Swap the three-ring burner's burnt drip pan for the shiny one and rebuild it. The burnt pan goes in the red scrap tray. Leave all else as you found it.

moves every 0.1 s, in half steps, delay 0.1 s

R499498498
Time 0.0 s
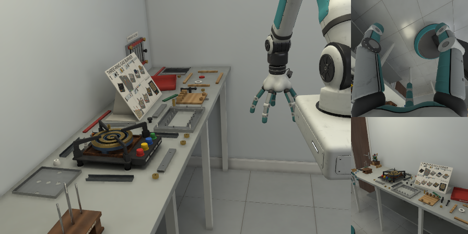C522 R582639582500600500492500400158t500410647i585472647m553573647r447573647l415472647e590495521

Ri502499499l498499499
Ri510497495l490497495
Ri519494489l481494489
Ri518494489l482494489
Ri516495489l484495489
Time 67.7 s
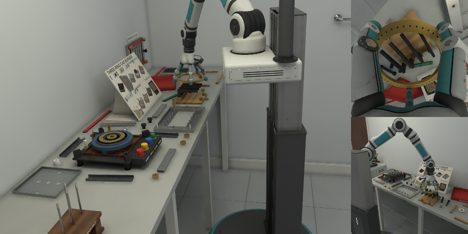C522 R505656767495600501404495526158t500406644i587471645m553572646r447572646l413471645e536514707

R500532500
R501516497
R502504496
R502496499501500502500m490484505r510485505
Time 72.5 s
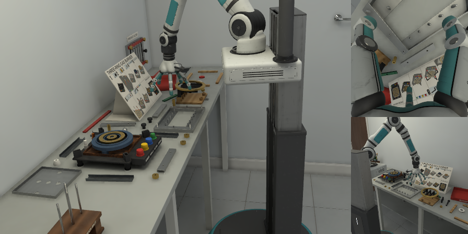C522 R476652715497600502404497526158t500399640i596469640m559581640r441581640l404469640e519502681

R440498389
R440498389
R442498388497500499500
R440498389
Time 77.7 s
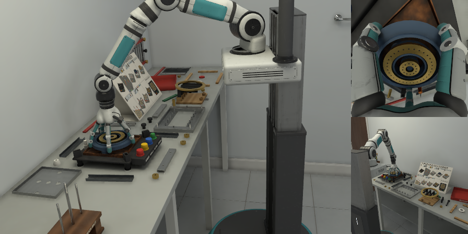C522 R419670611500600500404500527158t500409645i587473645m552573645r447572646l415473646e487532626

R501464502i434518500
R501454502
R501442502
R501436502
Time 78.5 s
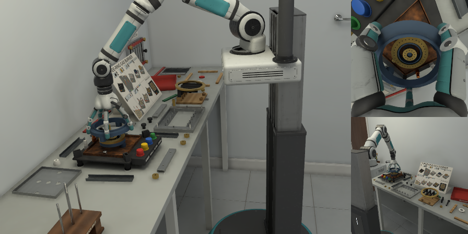C522 R419654611500600500404500528158t500408645i586473645m552573646r447572646l415473646e492522627

R501494502i433516500m464446501r538448501
hold
R503490501
R503480498
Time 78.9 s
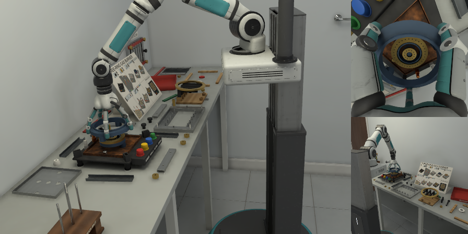C522 R419654611500600500404500528158t500408645i586473645m553572646r448572646l415473646e492522627

R505468492
R511468477
R520478452
R529492421t500545505i433515500m464446501r537448501l565518500
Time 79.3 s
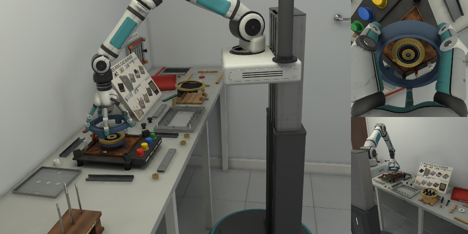C522 R421649605500600500404500528158t500408645i586473645m553572646r448572646l415473646e495519625

R537504400
R543512387
R542510382
R542508382
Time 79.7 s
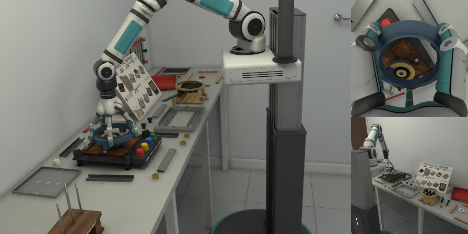C522 R429652581500600501404500528158t500408645i586473645m553572646r448572646l415473646e498521613

R543510384
R542510382i432515500m465447501r536449501
R544510381
R544510381
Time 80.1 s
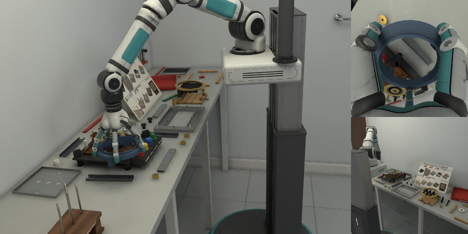C522 R436655558500600501404500528158t500408645i586473645m553572646r447572646l415473646e500525602

R542510382
R542510385
R540512390
R534526411
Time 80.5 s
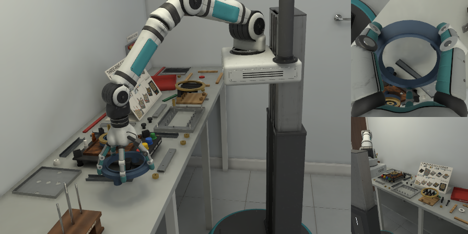C522 R445659532500600501404500528158t500408645i586473645m553572646r447572646l415473646e505534589

R526542435t500546506i432514500m466448502r535450502
R515558463
R507564484
R503556498
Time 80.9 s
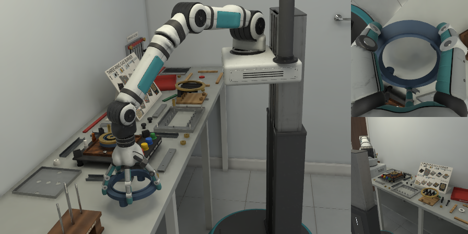C522 R449673519500600501404500528158t500408645i586472645m553572646r447572646l415473646e507550580

R501538502
R501522502
R502514503
R502504503
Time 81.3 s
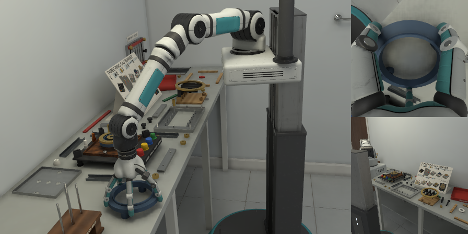C522 R449680519500600500404500528158t500408645i586472645m553572646r447572646l415473646e506557579

Rt500547505i432513500m467449502r534451502l566517500
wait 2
R504502502t500524506i465508507m483474506r517475506l534508506
Rt500499500i500500501m500500501r500500501l500500501
hold
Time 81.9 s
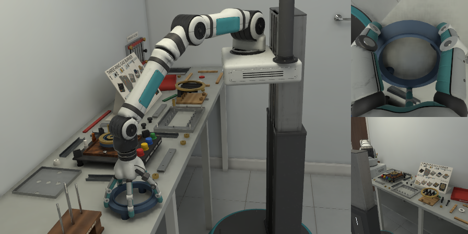C522 R449680519500600500404500528158t500408644i587472645m553573645r447572646l414472646e506557579

Ri500500501m500500501r500500501l500500501
Rt500501501m499499501r501499501l501500501
Rt500500501i498500501m499499501r501499501
Rt500496499i501499499m501502499r499502499l498500499
R502500503t500495497i504498496m503505496r497505496l495498496
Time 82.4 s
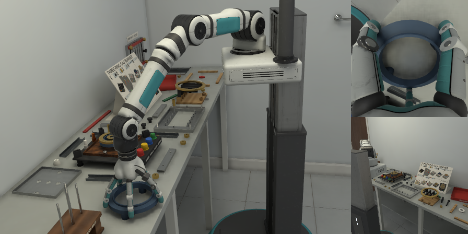C522 R449680519500600500404500528158t500404644i591471644m555576645r445575645l410471645e506557579

R503490505t500494496i506497495m505507495r495507494l493498495
R502472503t500506503i499500500m498498502r502497502l504501502
R502448503t500512505i501500500m494492504r506492504l510503504
R503434508t500516505i501500500m491488505l512504505
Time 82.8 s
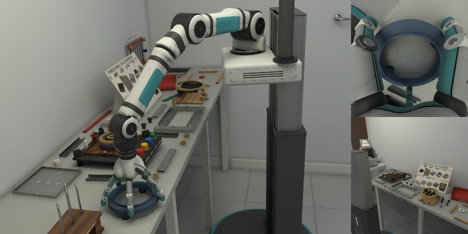C522 R449678519500600500404500528158t500400641i595469641m558580642r442579642l406470642e506555580

R498428520t500512502i502500499m492489502r507491502l511503502
R490432537500498500500t500505501m494492501r506492501l508503501
R480448562500494500500t500499500m495493500r506492500l509503500
R474466584500492500500t500499500m495493500r506492500l509503500
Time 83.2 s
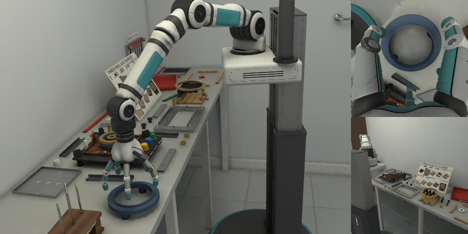C522 R448664523500600500404500527150t500417647i595469641m548567647r451567647l421474646e507542583

R469478602502490499500t500502500m494491500r506491500l510503500
R465482611502488499500t500506500m497496500r503496500l505501500
R465486614500488500500t500509500m497496500r503496500l505501500
R465486614500490500500t500510500m498497500r502497500l504501500
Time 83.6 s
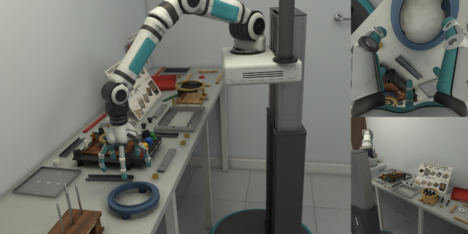C522 R440658546500600500402500519134t500419647i595470641m542558647r458558647l431478647e502529596

R465486614500490500500t500509500
R465484614501488502500t500507500
R463484615503488501500t500504501i484505507m491487500r509488500l515505500
R464486616502490499500t500494500i497500501m499500500r501500500l501500500
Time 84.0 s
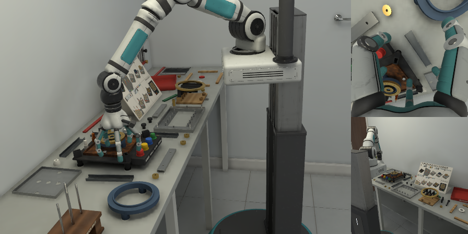C522 R432656571500600499401500510122t500430647i595470641m540555647r460555647l435479646e498523609

R466486615500490500500t500496500i496501503m501502500r499502500
R466486613501490502500t500500499i499500502m504506500l493498500
R466486608501490502500i494502503
R469488599502490499500t500504500i490503502
